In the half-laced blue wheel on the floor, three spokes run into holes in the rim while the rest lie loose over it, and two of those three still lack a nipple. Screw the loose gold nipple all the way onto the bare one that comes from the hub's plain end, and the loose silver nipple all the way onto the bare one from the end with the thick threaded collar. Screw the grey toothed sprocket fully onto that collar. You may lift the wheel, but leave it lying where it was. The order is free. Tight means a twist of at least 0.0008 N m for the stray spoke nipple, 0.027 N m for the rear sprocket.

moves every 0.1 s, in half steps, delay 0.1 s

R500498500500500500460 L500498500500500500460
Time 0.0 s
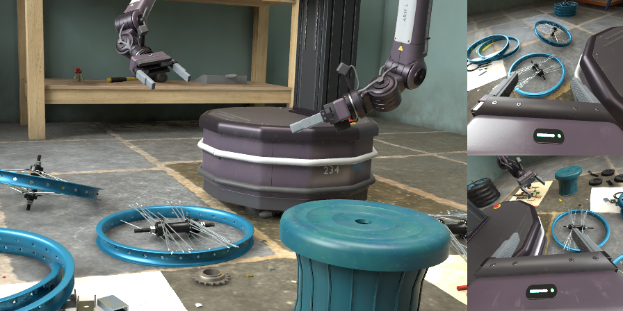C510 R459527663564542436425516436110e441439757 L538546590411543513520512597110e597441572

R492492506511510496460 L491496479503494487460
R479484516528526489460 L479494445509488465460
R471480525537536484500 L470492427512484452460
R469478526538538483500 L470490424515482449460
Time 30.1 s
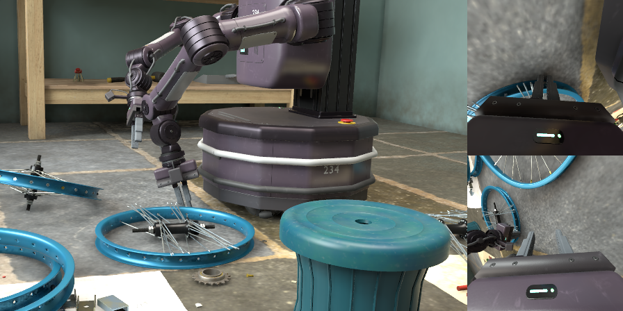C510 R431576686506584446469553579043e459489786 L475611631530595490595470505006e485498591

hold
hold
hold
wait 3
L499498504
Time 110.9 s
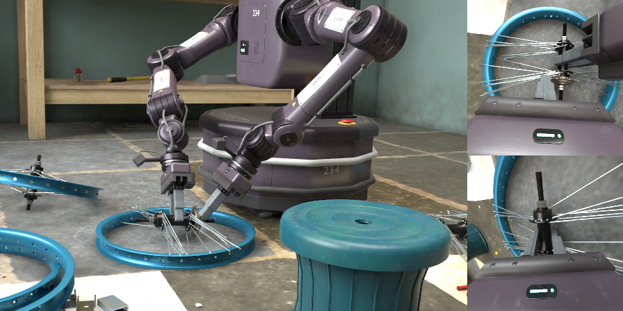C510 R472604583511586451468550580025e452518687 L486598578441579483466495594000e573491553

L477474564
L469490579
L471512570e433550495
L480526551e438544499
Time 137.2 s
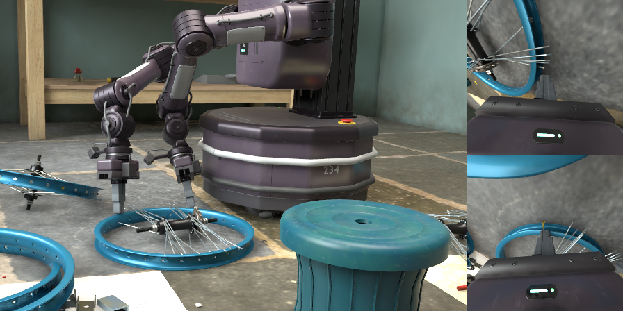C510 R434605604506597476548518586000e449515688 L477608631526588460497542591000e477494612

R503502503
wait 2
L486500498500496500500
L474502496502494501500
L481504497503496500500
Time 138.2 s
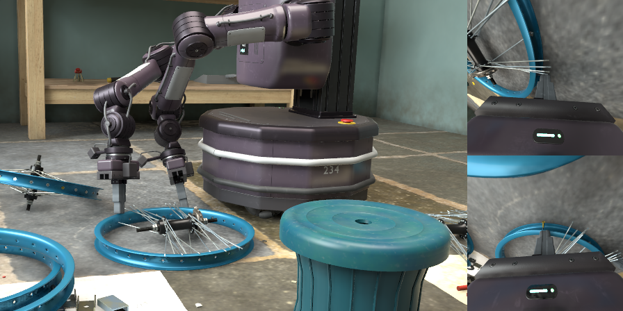C510 R434605604506597476548518586000e449515688 L473610631527588462495541591000e477494613

L484504497
L489498498499500502500
L496492499
L514490502
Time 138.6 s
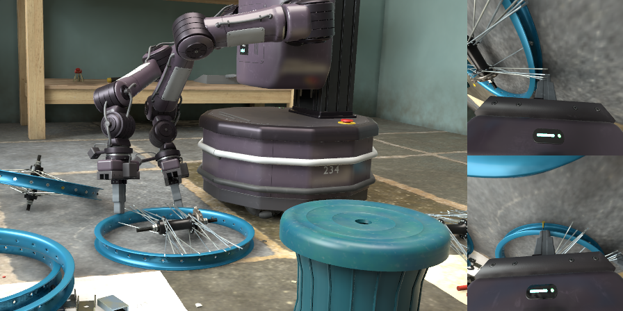C510 R434605604506597476548518586000e449515688 L470610631527588462495541591000e477495614

L531490503
R503502503 L524498502
L507506501
L493506499
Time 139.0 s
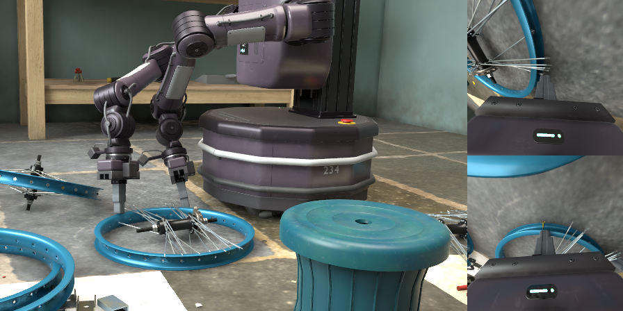C510 R434605604506597476548518586000e449515688 L474609631527588462494541591000e477494612

L486504498
L483504498
L483504498
L487498497
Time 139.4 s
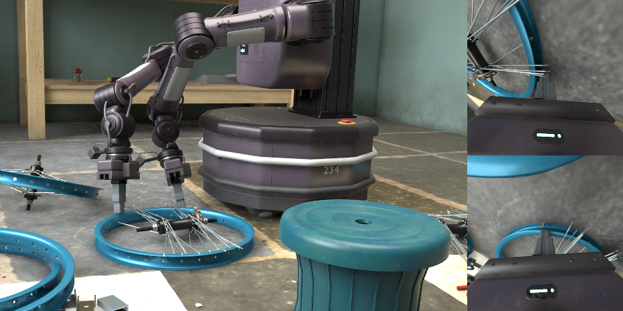C510 R434605604506597476548518586000e449515688 L471610631527588462494541591000e477495613

L494492498
L510490501
L526488504
L527490505
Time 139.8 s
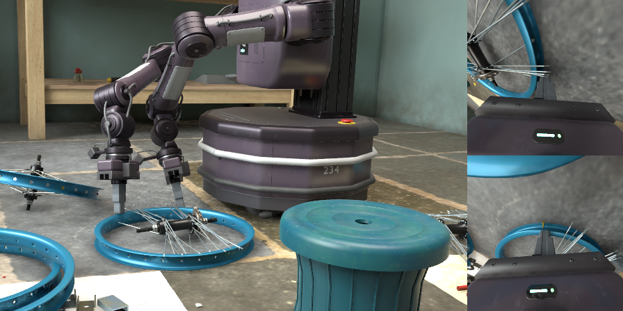C510 R434605604506597476548518586000e449515688 L471609631527588462495541591000e477494613

L520494504
L513496500
L506498500
L503498500
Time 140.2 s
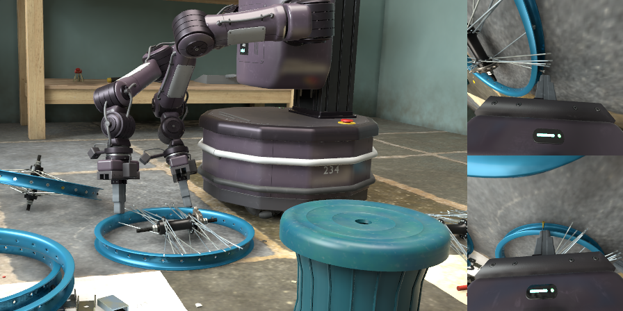C510 R434605604506597476548518586000e449515688 L475608631527588462494541591000e477494611

hold
hold
L500500500
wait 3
L494502500
L490504499501498498500
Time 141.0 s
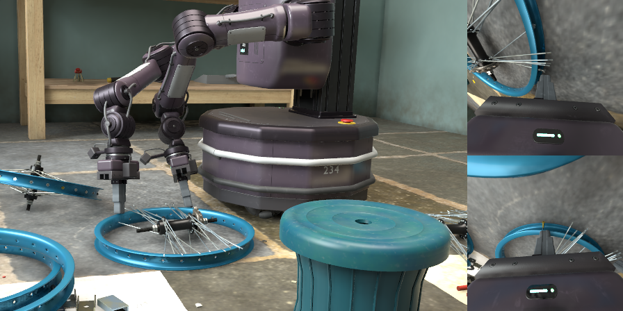C510 R434605604506597476548518586000e449515688 L475608631527588462494541591000e477494611

L493506499
L497508500500500500500
L494508500
L486506498
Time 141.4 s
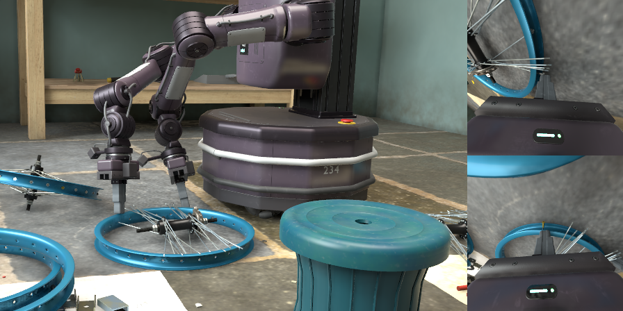C510 R434605604506597476548518586000e449515688 L474609631528588462494541591000e477495612

L481504497
L481502497
L487498497
L496492499e496492507
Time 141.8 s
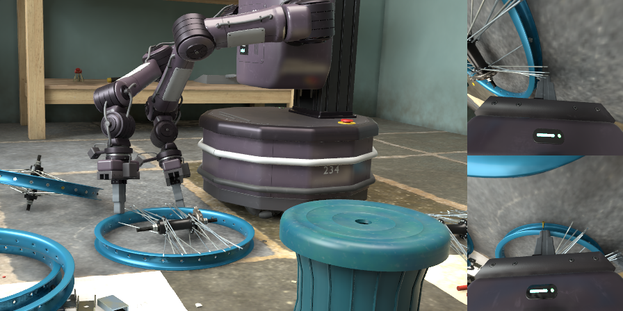C510 R434605604506597476548518586000e449515688 L470610631528588462494541591000e477496614

L514490502
L531490503
L524498502
L507506501
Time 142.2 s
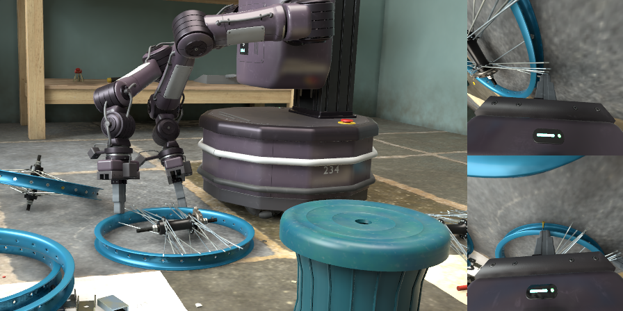C510 R434605604506597476548518586000e449514688 L473609631527588462494541591000e477494613

L493508499
L486504498
L483504496
L483504496
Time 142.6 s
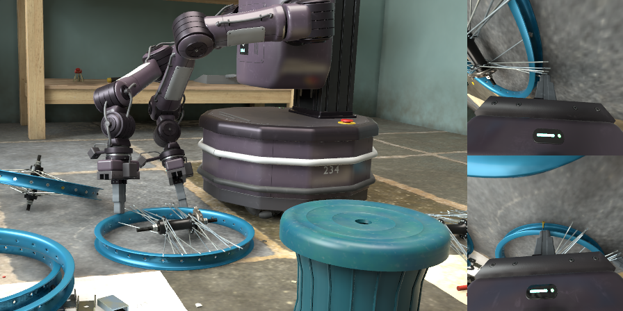C510 R434605604506597476548518586000e449514688 L472610631527588462494541591000e477495613

L487498497
L496492499
L514490502
L531490503
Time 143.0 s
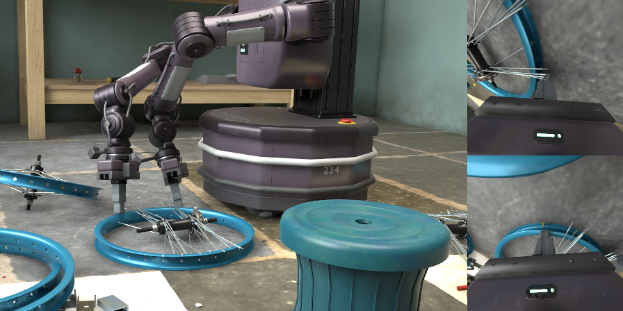C510 R434605604506597476548518586000e449514688 L470610630527588462494541591000e477494614

L526498504
L507506501
L493506499
L486504498
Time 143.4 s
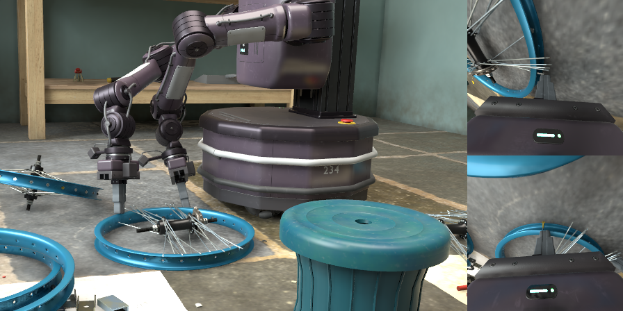C510 R434605604506597476548518586000e449514688 L474609631527588462494541591000e477494612

L481504497
L481504497
L486500498
L496494499
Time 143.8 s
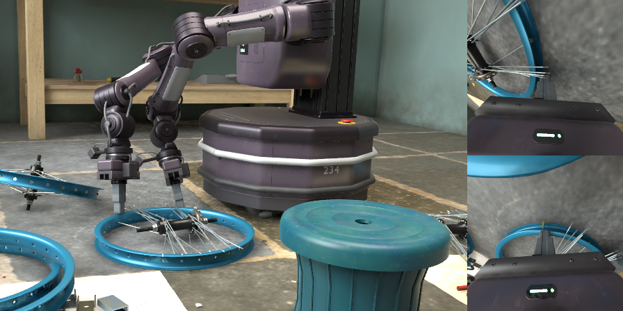C510 R434605604506597476548518586000e449514688 L470610630527588462494541591000e477495614

L517488502
L533490505
L523498504
L506506500
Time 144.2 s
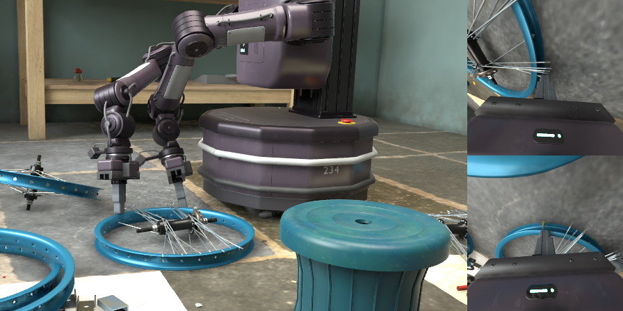C510 R434605604506597476548518586000e449514688 L473609631527588462494541591000e477494612

L494506498
L486504498
L481504497
L481504497
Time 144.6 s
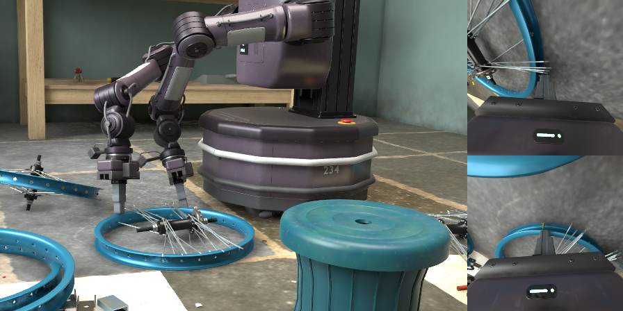C510 R434605604506597476548518586000e449514688 L472610631527588462494541591000e477495613

L487498497
L496494499
L514490502
L533490505
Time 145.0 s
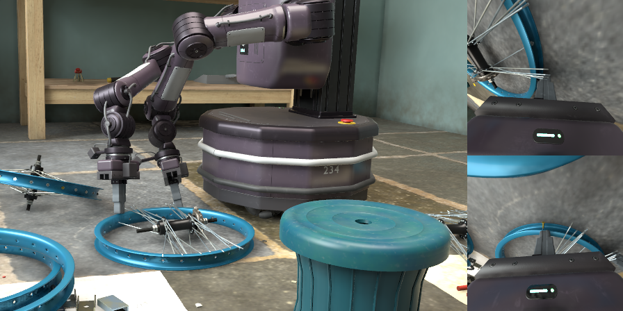C510 R434605604506597476548518586000e449514688 L470610630527588462494541591000e477495614

L526498504
L507506501
L493506499
L486506498
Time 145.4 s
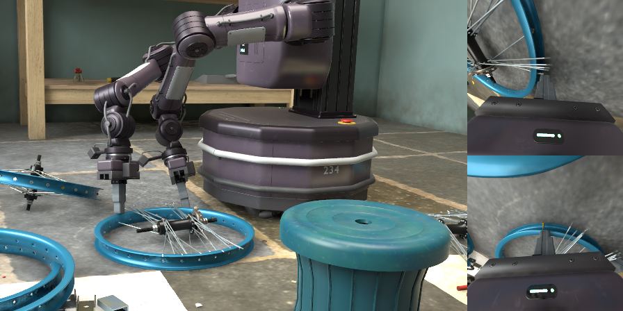C510 R434605604506597476548518586000e449514688 L474609631527588462494541591000e477495612

L481504497
L481502497
L486498498
L496494499
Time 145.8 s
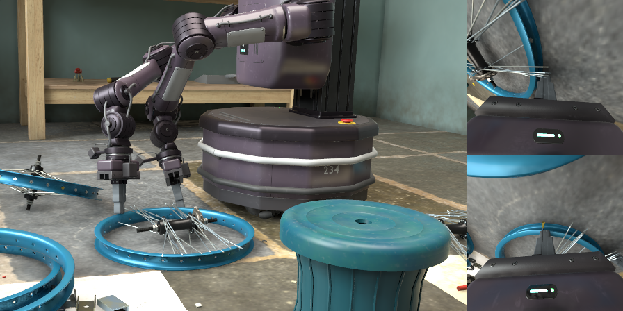C510 R434605604506597476548518586000e449514688 L470610630528588462494541591000e477495614

L516490500
L531490503
L523498504
L507506501
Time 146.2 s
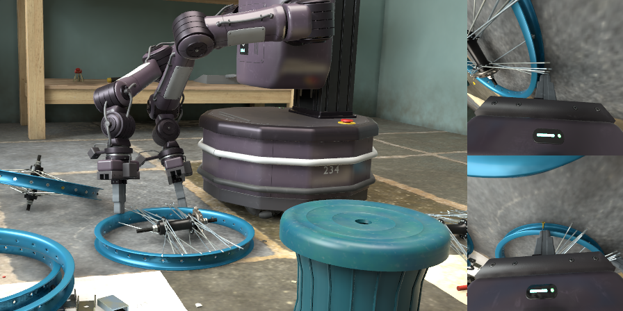C510 R434605604506597476548518586000e449514688 L473609631527588462494541591000e477494612

L496508499
L486504498
L481504497
L481504497
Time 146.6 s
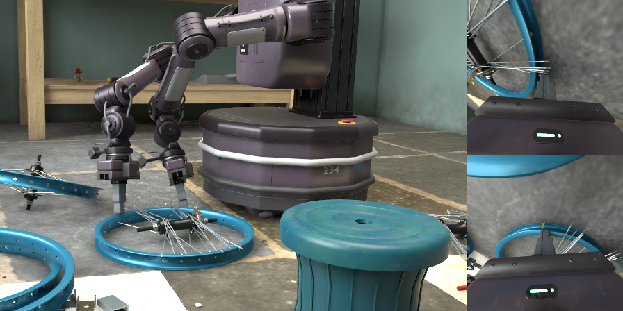C510 R434605604506597476548518586000e449514688 L472610631527588462494541591000e477495613

L486498498
L494492498
L511488502
L526488504e499488492
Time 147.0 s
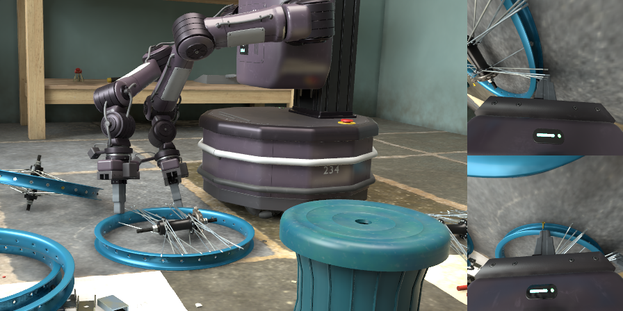C510 R434605604506597476548518586000e449514688 L470610630527588462494541591000e477495613

L526492504
L520494501
L511496502
L507498501
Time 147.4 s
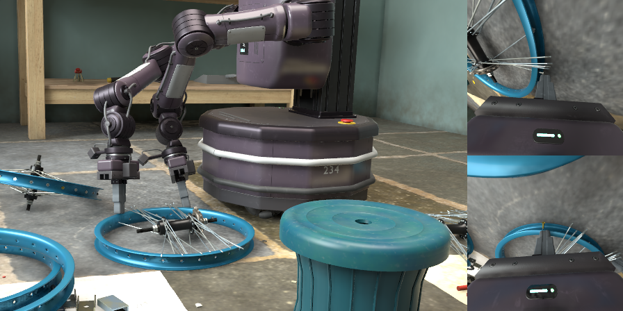C510 R434605604506597476548518586000e449515688 L475608631527588462494541591000e477493611

L504498501
hold
hold
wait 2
L496502499
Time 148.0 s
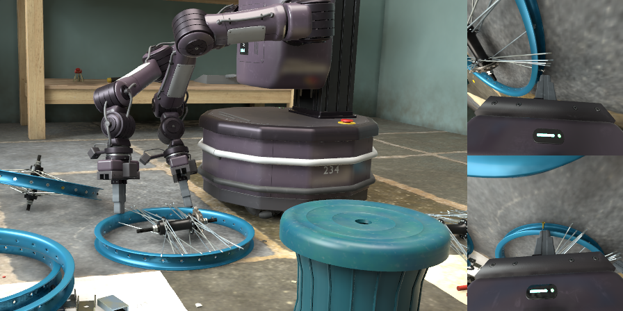C510 R434605604506597476548518586000e449514688 L475608631527588462494541591000e477493611

L493504496
L496508499
L497510500
L491508498
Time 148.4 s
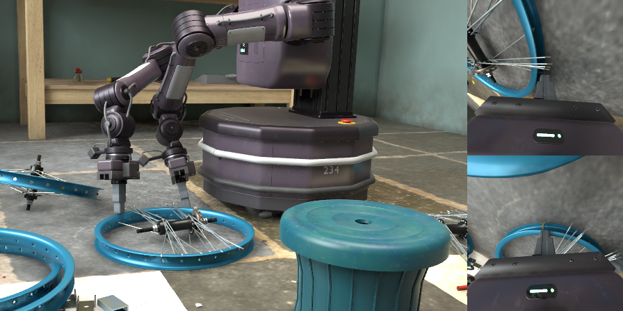C510 R434605604506597476548518586000e449514688 L474609631527588462494541591000e477494612

L484504497
L480504496
L480504496
L487498497
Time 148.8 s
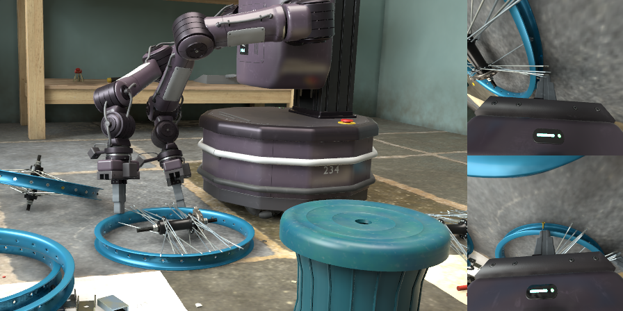C510 R434605604506597476548518586000e449514688 L471610630527588462494541591000e477495613

L496492499
L516488503
L533490505
L527498502
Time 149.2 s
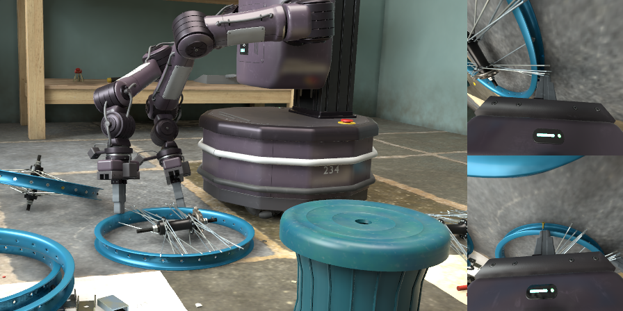C510 R434605604506597476548518586000e449515688 L472609630527588462494541591000e477494613

L507506501
L493508499
L486506498
L481504497
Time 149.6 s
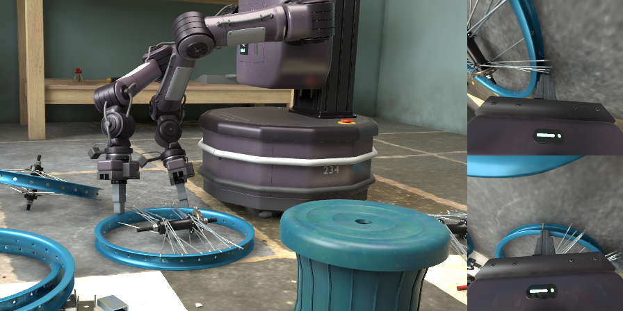C510 R434605604506597476548518586000e449514688 L473610630527588462494541591000e477495612

L480504496
L484498497
L496492499
L516488503
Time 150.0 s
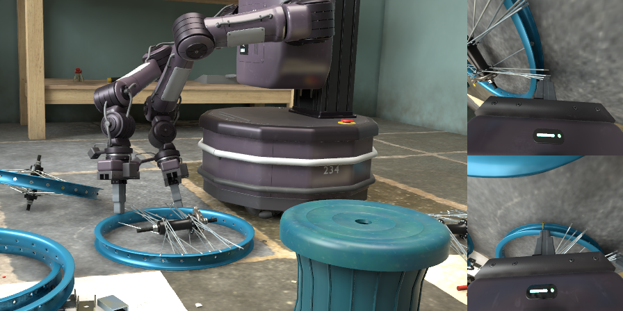C510 R434605604506597476548518586000e449514688 L470610630527588462494541591000e477495614

L533490505
L526498504
L509506502
L493508499
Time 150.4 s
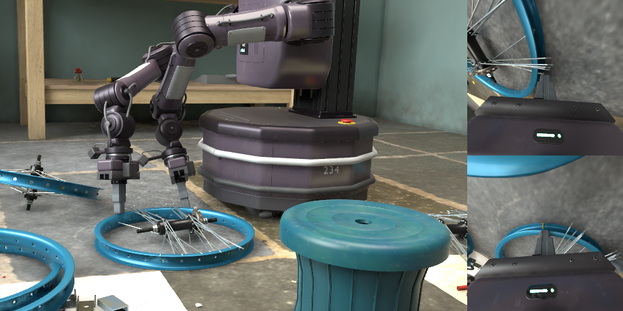C510 R434605604506597476548518586000e449515688 L474609630527588462494541591000e477494611

L484506497
L480504496
L481504497
L486498498
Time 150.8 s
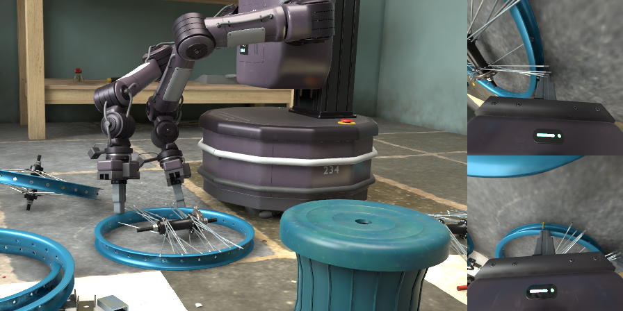C510 R434605604506597476548518586000e449514688 L471610630528588462494541591000e477495613

L496492499499500502500
L516488500
L533490505
L526498504
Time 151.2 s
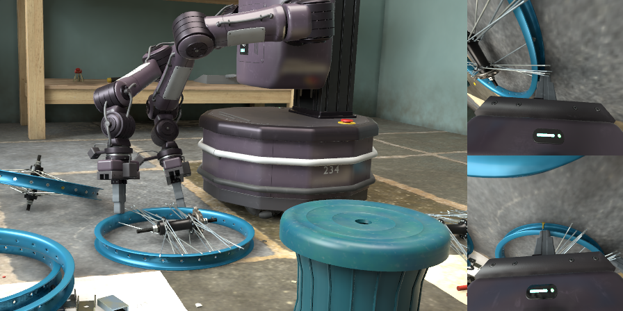C510 R434605604506597476548518586000e449515688 L472609630527588462494541591000e477495613

L510506501
L493508499
L483506498
L480504496
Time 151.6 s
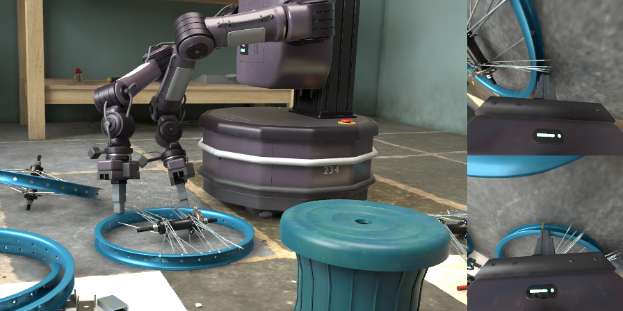C510 R434605604506597476548518586000e449514688 L473610630527588462494541591000e477495612

L481504497
L486498498
L496492499
L516488500e498486496
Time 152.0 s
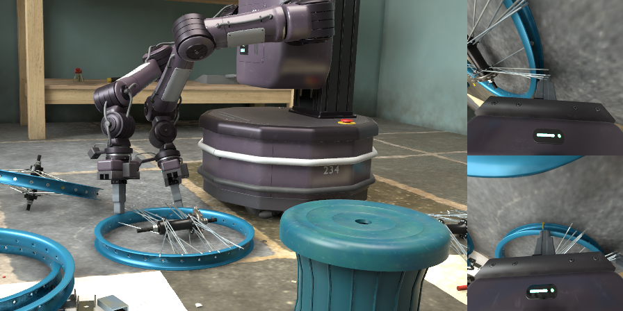C510 R434605604506597476548518586000e449515688 L470610630527588462494541591000e477496613

L533490505e499488492
L526498504
L508506499
L494508498
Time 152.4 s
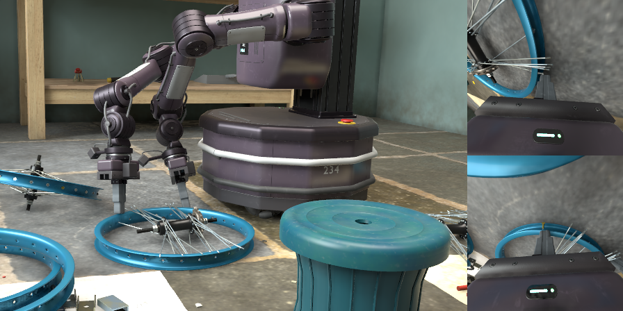C510 R434605604506597476548518586000e449515688 L474609630527588462494541591000e477494612

L484506497
L480504496
L481504497
L486498498
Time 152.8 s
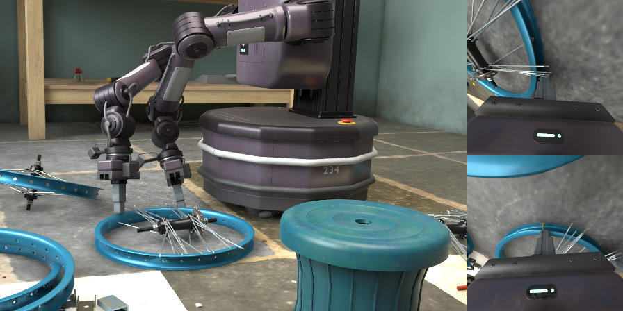C510 R434605604506597476548518586000e449514688 L471610630527588462494541591000e477495613

L496492499
L516488503
L533490505
L526498504
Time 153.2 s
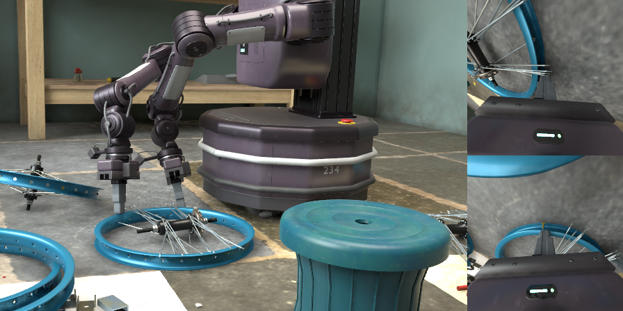C510 R434605604506597476548518586000e449514688 L472609630527588462494541591000e477494613

L508506499
L493508499
L484506497
L481504497
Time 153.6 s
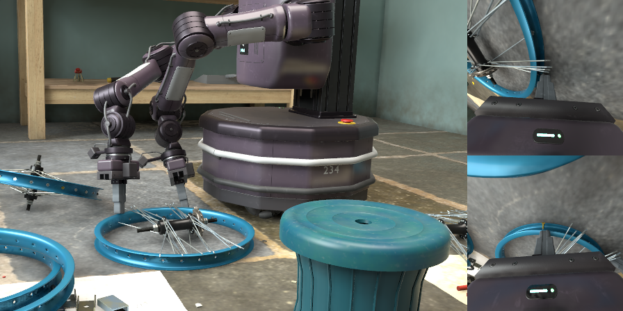C510 R434605604506597476548518586000e449514688 L473610630527588462494541591000e477494612

L480504496
L484498497
L496492499
R504502501 L511488502
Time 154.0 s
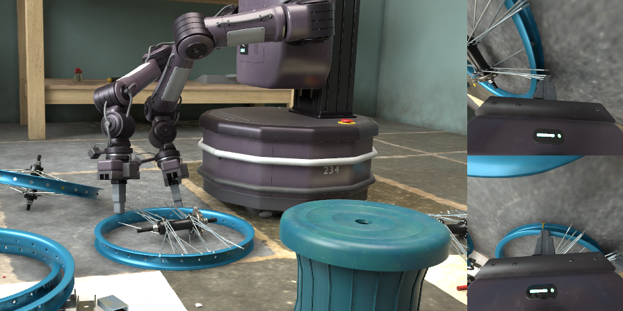C510 R434605604506597476548518586000e449514688 L469610630527588462494541591000e477495614

R504502498 L526488504
L526492504
R505502497 L519494503
L513496503
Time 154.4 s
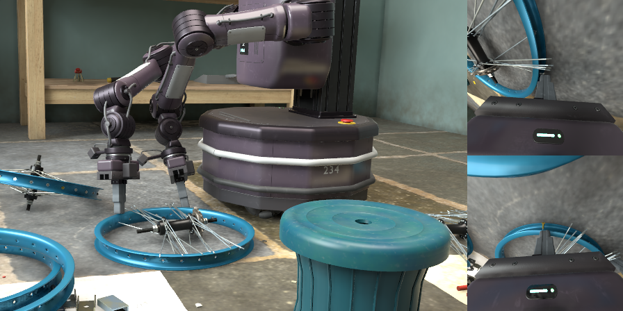C510 R434605604506597477548518586000e450514688 L474608630527588462494541591000e477494612

L509498502
hold
hold
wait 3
R505502494
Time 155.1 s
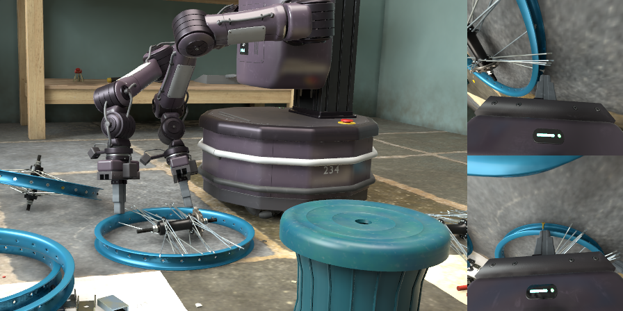C510 R434605604506597477548518586000e450514688 L476608631527588462494541591000e477493611

R508502491
R508502491
R507502492
R505502494
